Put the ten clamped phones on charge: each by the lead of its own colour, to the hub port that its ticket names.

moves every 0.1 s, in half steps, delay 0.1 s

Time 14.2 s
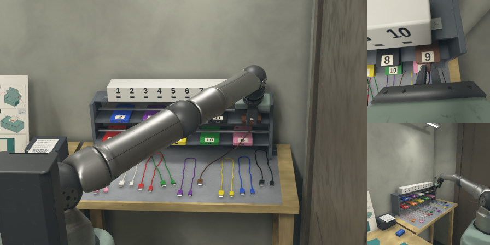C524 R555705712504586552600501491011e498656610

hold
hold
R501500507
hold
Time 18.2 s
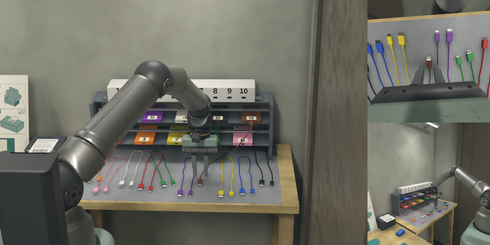C524 R511737679499599486400500508023e480630617

R500526500e492512512
R499514501
R499504501500500500477
hold
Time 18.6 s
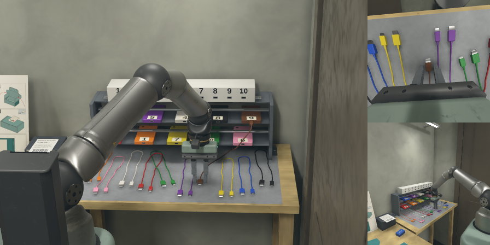C524 R510741679499599486400500508023e479633619

hold
hold
hold
R502490496
R502480487
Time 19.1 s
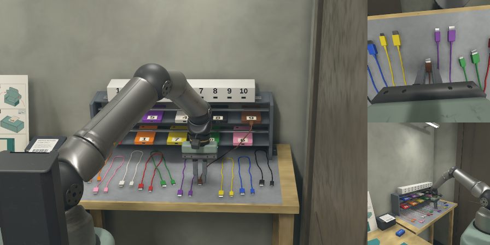C524 R510741679499599486400500508015e480633619

R506478471500494500500
R508486458500490500500
R508502461500492500500
R504516472500494500500
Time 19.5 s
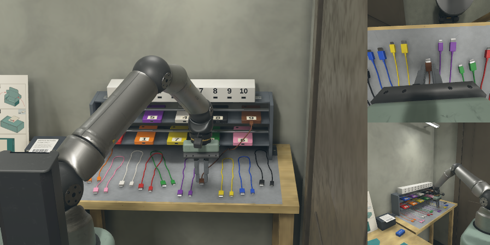C524 R512737672500599486400500504015e480626615

R504520483
R502514490
R500508497
R500504500500500500510
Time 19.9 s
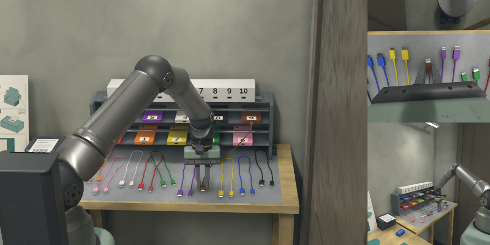C524 R512741669500599486400500502015e481626614

R500500500500500500508
R500500500
hold
R500498500
R500490500
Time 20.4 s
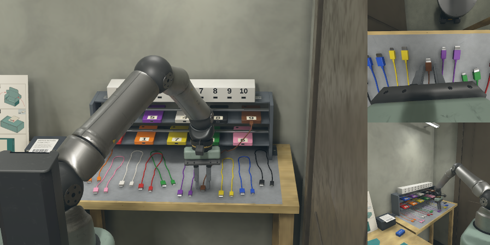C524 R512741669500599486400500502023e481626614

R500480500494500500500
R501472499476500500500
R501470499457500501500
R499478501450500502500
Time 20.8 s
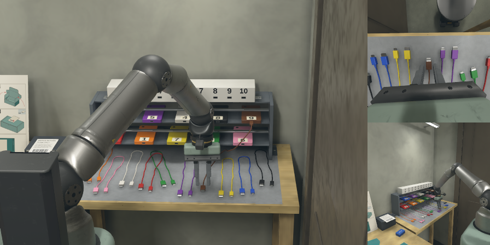C524 R513737668500598478400500502023e479627616

R499486499455500500500
R499492499473500500500
hold
hold
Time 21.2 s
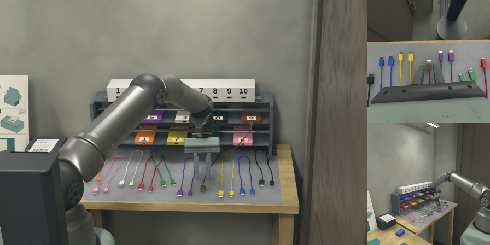C524 R512733669499587450400500502023e475643625

hold
hold
hold
R501518499500506500500
R500532497500510500500e511524498
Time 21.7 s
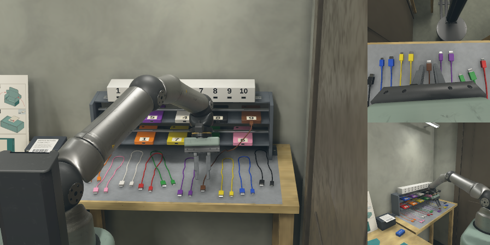C524 R512733669499587450400500502023e475643626

R501532499500508500500e511524498
R500524500
R499516501
R500506500501500499477
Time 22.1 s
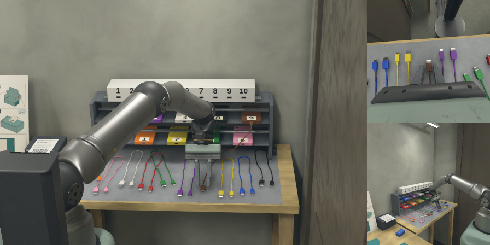C524 R512740668496587450400500507023e477648626

hold
R500500500500500500500
hold
R500498500
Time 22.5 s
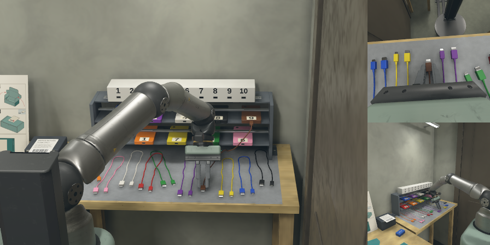C524 R512740668497587451400500507015e477648626

R500490500
R500478500500498500500
R500460503500492500500
R503446506500482500500
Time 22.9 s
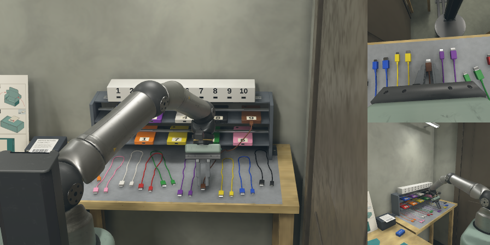C524 R512738668497587451400500507015e477646626

R508442512500458500500
R512442519500432500500
R514444525499414499500e471434489
R517446528499402499500
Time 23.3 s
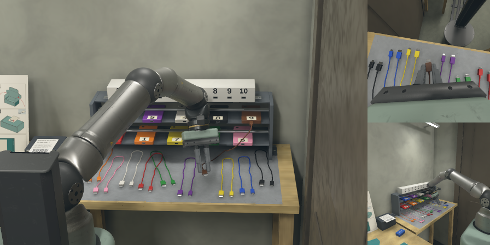C524 R514726671512587452403500475015e472636625

R520448531500400500500
R518448532500400500500
R520450531500398500500e496424450
R521454532500398500500e510432442
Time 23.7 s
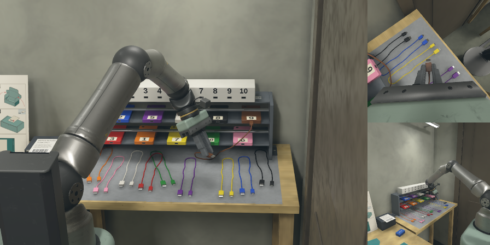C524 R518714678542587474447500415015e467619619

R522460537500400500500e520446442
R522466539500400500500
R525470540500400500500
R525470540500400500500
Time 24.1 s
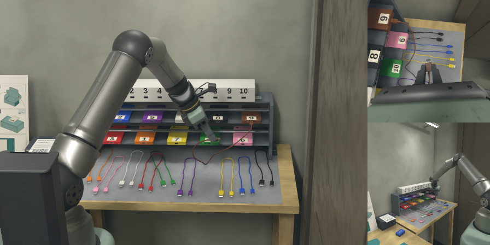C524 R523705685549587511522500402015e471606606

R525470542500406503500e587516432
R526468541500414503500e601542436
R533454549501420501500e598564450
R536436559503424500500e583582476
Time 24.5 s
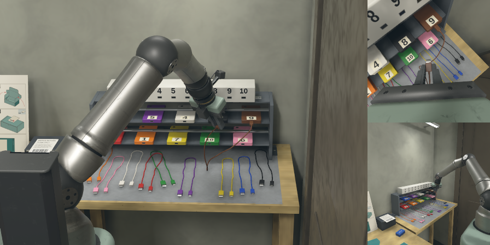C524 R528698695529587540581500441015e488609592

R536438561501436499500e558588510
R531454558500454500500
R519478551500472500500
R508500541500488500500
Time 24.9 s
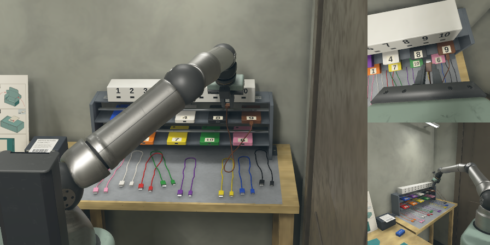C524 R535685707507587549599500485015e500627594

R503506530
R502506520
R501504510
hold
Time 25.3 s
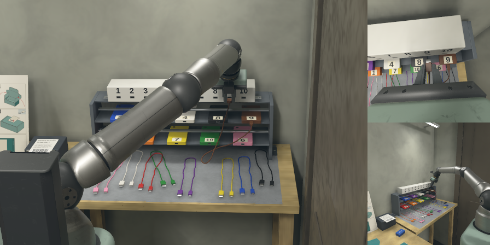C524 R537686714504587550600500491015e498634602

hold
R500500500
hold
hold
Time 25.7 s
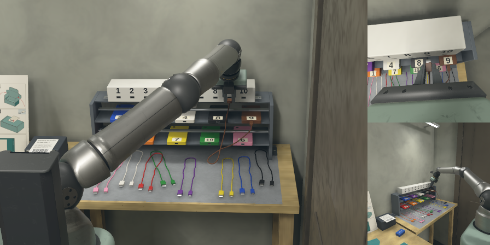C524 R537686715505587550600500490015e498635603

hold
hold
R500500506
R499502511503500500500
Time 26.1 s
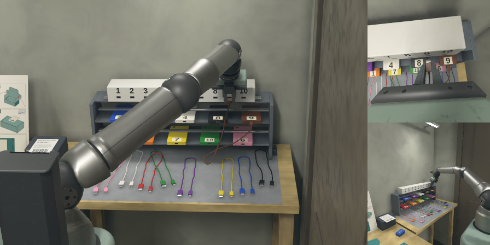C524 R537686715505587550600500490015e498635603

R501502513
R504500510
R501500513
R502500517
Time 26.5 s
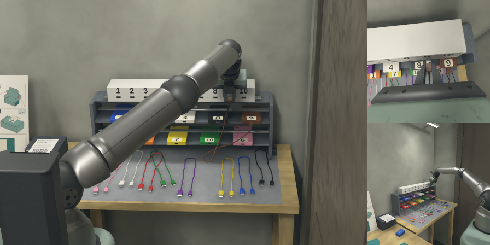C524 R537686717505586551600500490015e497637605

R502500520
R503500521
R503500524
R503500524
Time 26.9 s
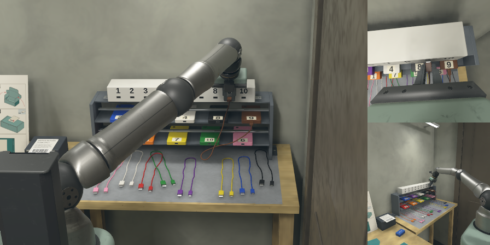C524 R537686719504587549600501491015e494640610

hold
hold
R502500511
R501500504
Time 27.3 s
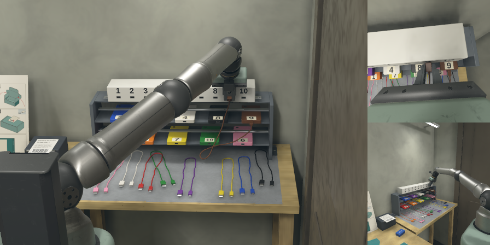C524 R537686720504587549600501491015e492642612

hold
R501500504
hold
hold
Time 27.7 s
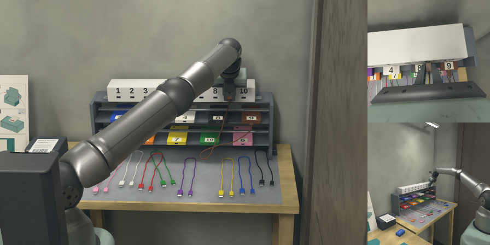C524 R537686720504587550600500491015e494640610

hold
hold
R500500503
R500500500501500499510
R501500501501500499508
